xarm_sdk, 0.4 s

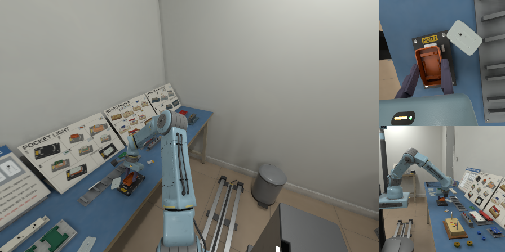R 511 -205 54, 0 53 -84, 100 0 0, 44. Base. Camera -20 104 691, 38 -76 -52, -90 -44 0
arm.set_servo_cartesian([511.5, -205.4, 54.2, 179.9, -32.3, 90.1])
arm.set_gripper_position(515)
base.move(0.0, 0.0, 0.0)

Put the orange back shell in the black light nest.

arm.set_servo_cartesian([512.1, -203.8, 46.3, 179.9, -32.3, 90.0])
arm.set_gripper_position(401)
base.move(0.0, 0.2, 0.0)
